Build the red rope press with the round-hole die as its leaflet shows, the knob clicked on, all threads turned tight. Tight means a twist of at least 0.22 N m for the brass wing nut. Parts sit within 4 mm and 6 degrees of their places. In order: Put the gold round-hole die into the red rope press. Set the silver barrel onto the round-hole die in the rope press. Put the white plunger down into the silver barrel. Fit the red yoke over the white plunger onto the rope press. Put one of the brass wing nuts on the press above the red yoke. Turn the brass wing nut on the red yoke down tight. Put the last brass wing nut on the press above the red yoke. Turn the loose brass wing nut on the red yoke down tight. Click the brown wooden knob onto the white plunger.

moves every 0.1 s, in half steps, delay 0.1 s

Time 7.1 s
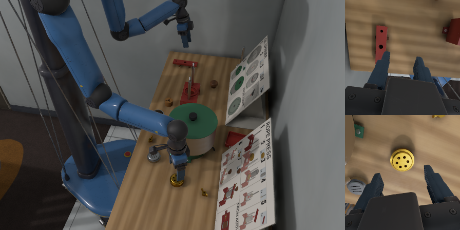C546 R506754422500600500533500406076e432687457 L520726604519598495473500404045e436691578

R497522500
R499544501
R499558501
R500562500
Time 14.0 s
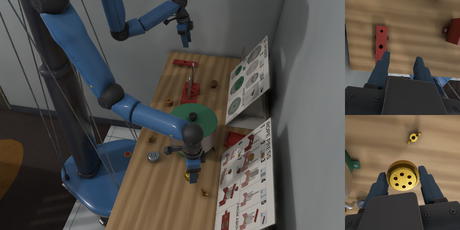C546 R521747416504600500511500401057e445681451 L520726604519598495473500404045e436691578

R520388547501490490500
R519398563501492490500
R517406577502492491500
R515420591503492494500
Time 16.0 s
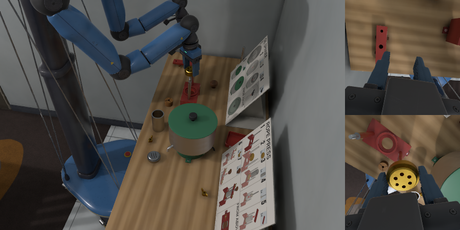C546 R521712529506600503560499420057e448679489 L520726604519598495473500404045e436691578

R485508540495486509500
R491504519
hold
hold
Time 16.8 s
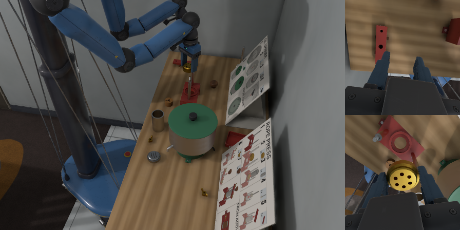C546 R520716538500600500566500425057e451676496 L520726604519598495473500404045e436691578

R514556515
R505572507
R499578501
R494580497
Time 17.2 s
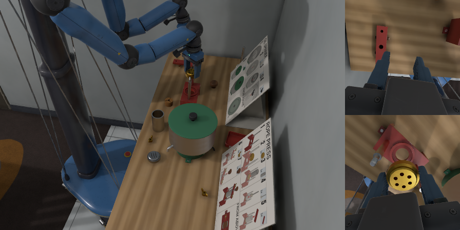C546 R524729541500600500566500425057e454673498 L520726604519598495473500404045e436691578

R494578497
R496566499
R497550500
R497538500
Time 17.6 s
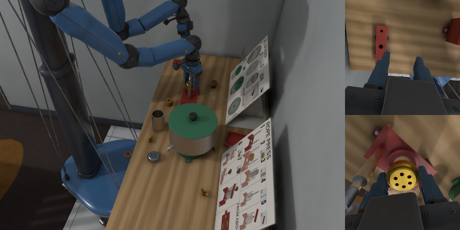C546 R523745541500600500566500425057e455673499 L520726604519598495473500404045e436691578

R496530499
R494522497
R494518497
R496510499
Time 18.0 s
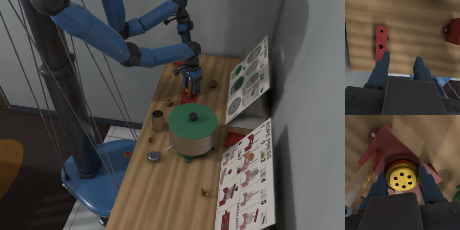C546 R523752541500600500566500425057e456671500 L520726604519598495473500404045e436691578

hold
hold
R496500499500500500513
hold
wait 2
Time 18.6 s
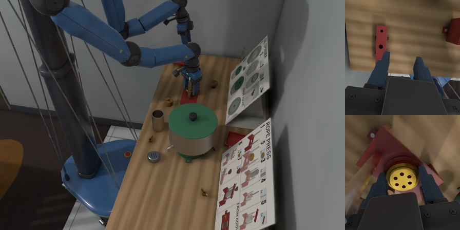C546 R523753541500600500566500425058e456671500 L520726604519598495473500404045e436691578

hold
hold
R496494499 L500500500
R497478500 L514502499500502497500
R497456500 L534504498498502496500
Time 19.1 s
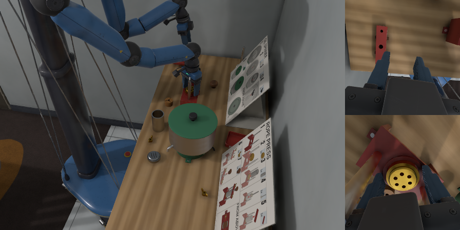C546 R523753541500600500566500425070e456671500 L520726604519598495473500404045e436691578

R496432499 L561508495497504492500
R496414499 L582510496497504489500
R499404499 L599512495496506486500
R498404496499500501506 L606512493496506486500
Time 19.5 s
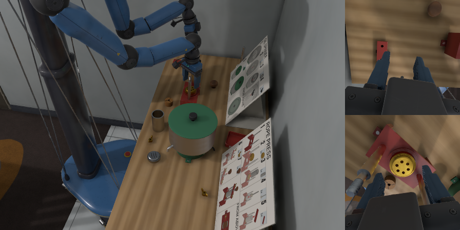C546 R523742541501600500566500425070e453674498 L530727603524597493471500404045e444690581

R495410479500500500500 L596512495496506486500
R486422458501504499500 L582510496497506489500
R462460431501510499500 L558506495497504492500
R438500410501516499500 L537500495498502493500
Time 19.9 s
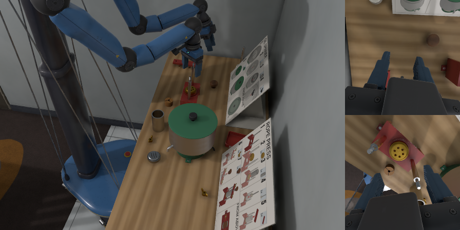C546 R522719537501600501565500424076e452676495 L555731602532594488466500406045e458686585

R421528405501518499500 L515498498
R416540408500518500500
R413546414499516501500
R415548418497514503500
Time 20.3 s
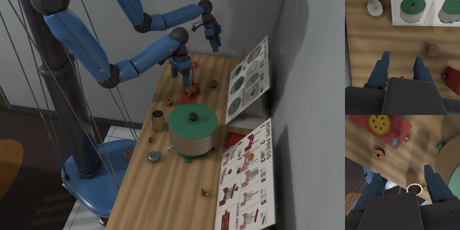C546 R507723517503600502555500416076e435686482 L560731601535593487465500406045e462684586

R413550420497514503500
R415550421499514501500
R421546426499514501500
R429540436497512503500
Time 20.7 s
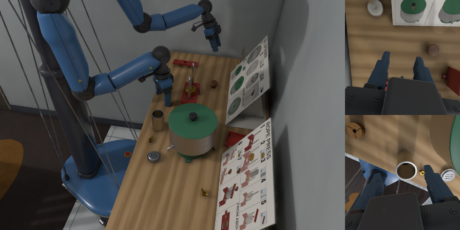C546 R489733499502600501546500411076e412691470 L560731602535593487465500406045e461684586

R445530453497508503500
R464520471499504501500
R484510485
hold
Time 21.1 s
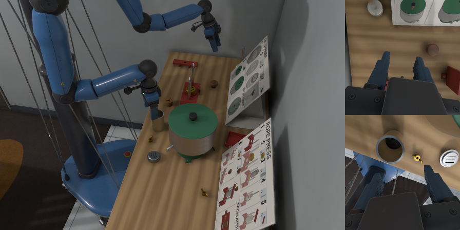C546 R477740488500600500540500408076e398691466 L560731602535593487465500406045e461684586

hold
hold
hold
hold
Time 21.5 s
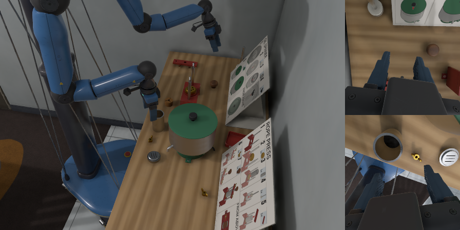C546 R477740487500600500540500408076e398691466 L560731602535593487465500406045e461684586

hold
R499502501
hold
hold
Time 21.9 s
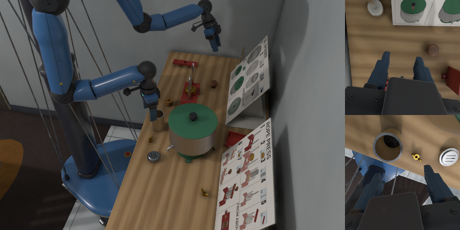C546 R477741487500600500540500408076e398691466 L560731602535593487465500406045e461684586

hold
B502503500
R497500500 B509513500
B517526499
L506506505 B523536499
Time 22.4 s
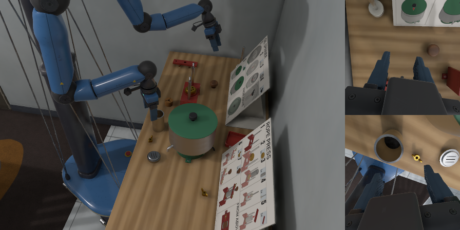C546 R478740488500600500540500408076e400691468 L561730603535593487465500406045e463684587

B524539499
B524537500
B520529500
B512515499
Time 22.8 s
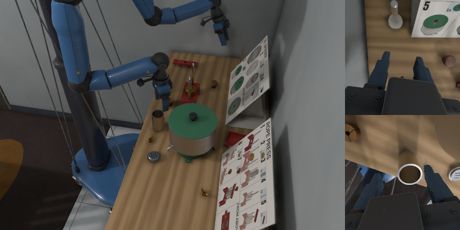C546 R489740502500600500539500408076e414691482 L573731616535593487465500406045e478683602

hold
hold
hold
hold
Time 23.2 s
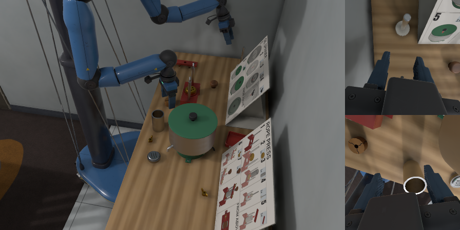C546 R495741506500600500539500408076e418691486 L579731620535593487465500406045e482683605

hold
hold
hold
hold
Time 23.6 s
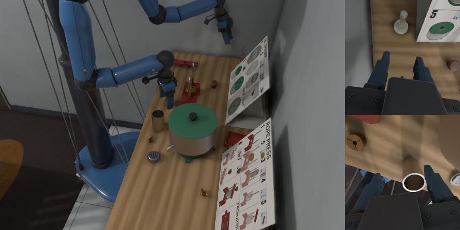C546 R495741506500600500539500408076e418691485 L579731620535593487465500406045e481684604

hold
hold
L514498496
L536502492
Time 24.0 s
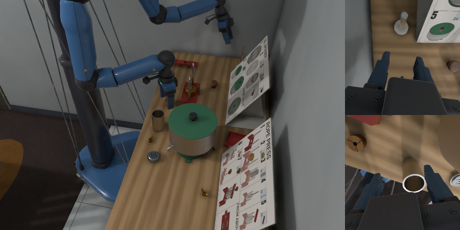C546 R494741506500600500539500408076e418691486 L578730620535593487465500406045e482684605

L556502486499500499500
L567502482500500497500
L560510481500500497500
L549520482
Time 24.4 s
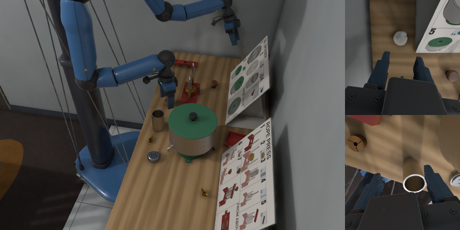C546 R495741506500600500539500408076e418691486 L587731618536592486465500406045e491679605

L532532488
L521538492
L514538496
L511528497501500499460
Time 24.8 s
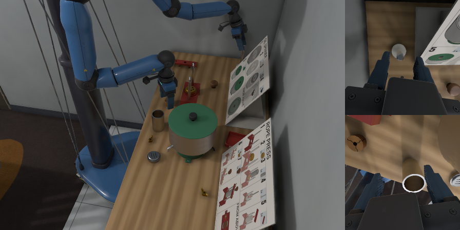C546 R495741506500600500539500408076e418691485 L598738614536592486465500406045e499674605

L505514497501500499460
L500504500500500500460
L499498501500500500462
hold
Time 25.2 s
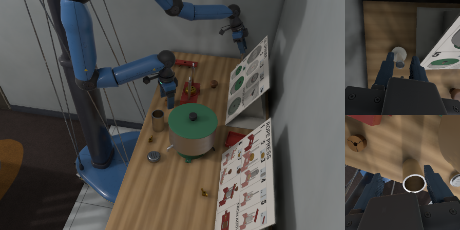C546 R495741506500600500539500408076e418691486 L599742613537592487465500406031e501673605

hold
hold
hold
hold
hold
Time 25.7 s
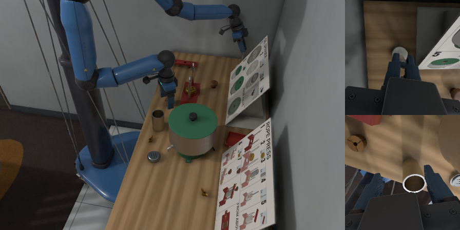C546 R495741506500600500539500408076e418691486 L599742614537592487465500406013e501673605

hold
L500498500
L503498500
L504498501
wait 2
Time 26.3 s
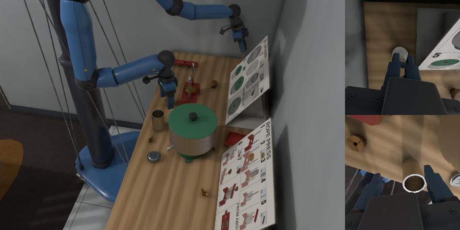C546 R495741506500600500539500408076e418691486 L600742614537592487465500406013e501672605

hold
R485502489500502500500 L497478500
R470506476500504500500 L496454499
R457510464500506500500 L484428497500500503500
R448510459501508499500 L467410489502502507500
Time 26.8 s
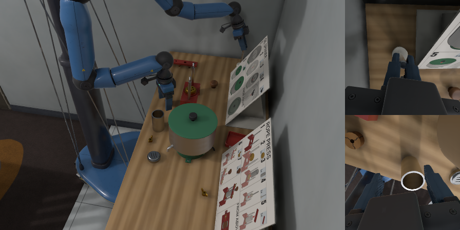C546 R492741504500600500538500407076e414690485 L600737614537592487465500406013e500673605

R456508466501506499500 L455414460503504508500
R470506476500504500500 L448430426
R487504488 L454446402500504503500
L461454390499506499500
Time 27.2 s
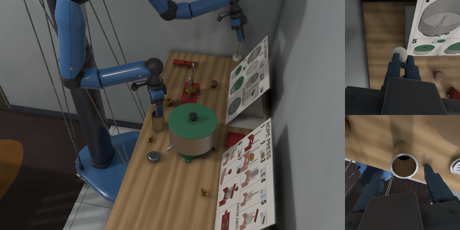C546 R483743496500600501534501406076e404688485 L590719605532594488464501407013e494678601

R501500499 L465458386497506497500
L467462384497504497500
L467462384498504496500
L465462386498506496500
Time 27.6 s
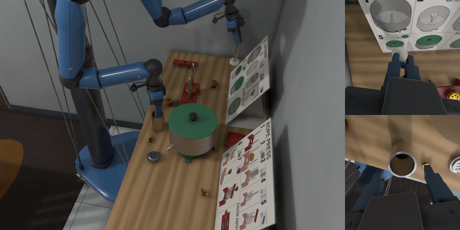C546 R482744496500600501533500406076e403688485 L583710581533593486460500408013e487682592

L469466394497504497500
L474470407497504497500
L481476432
L488484457
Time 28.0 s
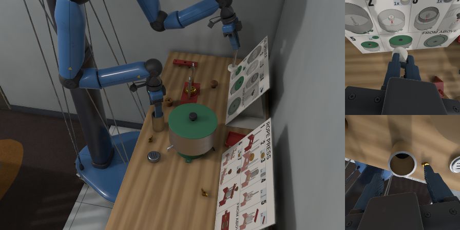C546 R482743496500600501533500406076e403688485 L576703560535592484458500409013e485682585

L495492479
hold
hold
hold
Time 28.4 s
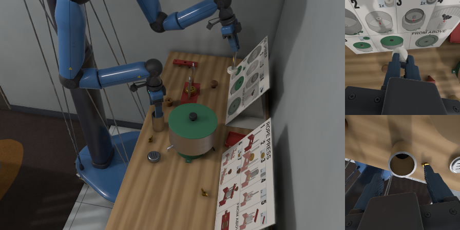C546 R482744496500600501533500406076e403688485 L574700552535592483457500410013e485682582

hold
hold
R503498500 L500500500
hold
hold
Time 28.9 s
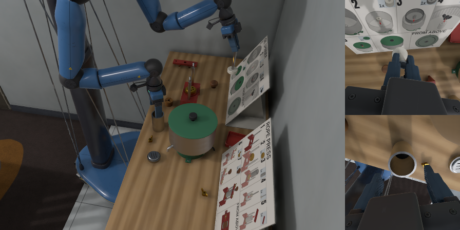C546 R483743496500600501533500406076e403688485 L574700552536592483457500410013e485682582

hold
R506514503
R510530504
R506540503497500500500
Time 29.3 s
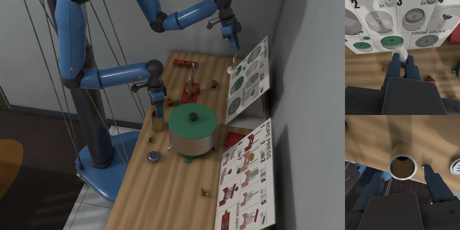C546 R484746496500600501533500406076e404688485 L574700552536592483457500410013e485682582

R501546501
R500540500500500500500
R500530500501500499460
R500516500501500499460
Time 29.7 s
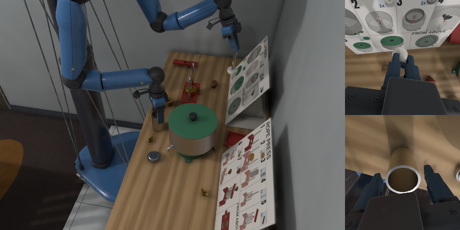C546 R484755496500600500533500406076e405689485 L574701552535592483457500410013e485682582

R497504500500500500460
hold
hold
R500498500500500500460
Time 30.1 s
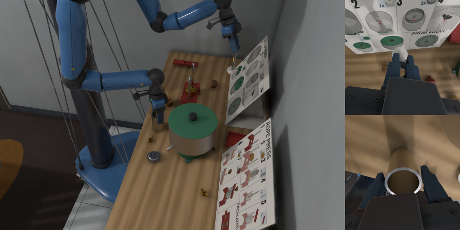C546 R484756496500600500533500406058e405689485 L574700552536592483457500410013e485682582

R500500500500500500490
R500500500500500500490
R500500500500500500490
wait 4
R500480500
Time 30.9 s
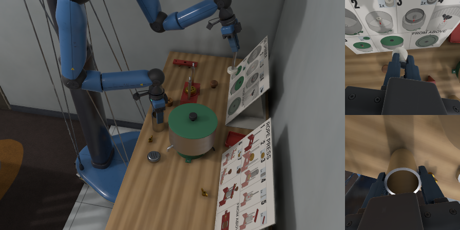C546 R484756496500600500533500406058e405689485 L574700552535592483457500410013e485682582

R501460501
R513442506500496500500
R528432514500488500500
R547438526500480500500
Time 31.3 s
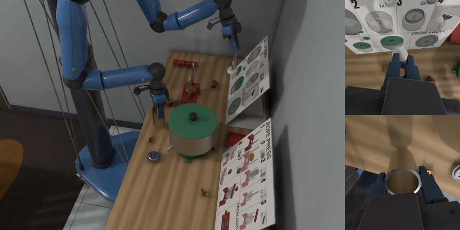C546 R486747497500600500536500407058e406689485 L574700552535592483457500410013e485682582

R560456532500474500500
R554472527500478500500
R538484518500484500500
R516492509
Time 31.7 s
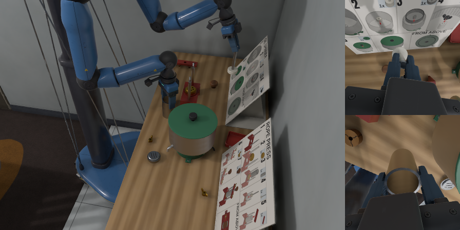C546 R497739503499600500551500414058e419691486 L574701552535592483457500410013e485682582

hold
hold
hold
R500496500 B500501500
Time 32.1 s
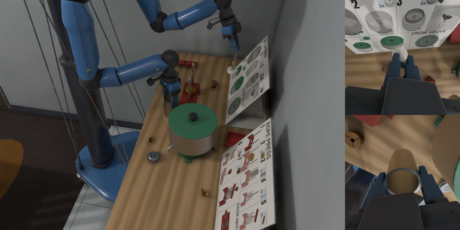C546 R498739503500600500552500415058e421691487 L574700552536592483457500410013e485682582

B495503500
B486507501
B474511501
B465515501
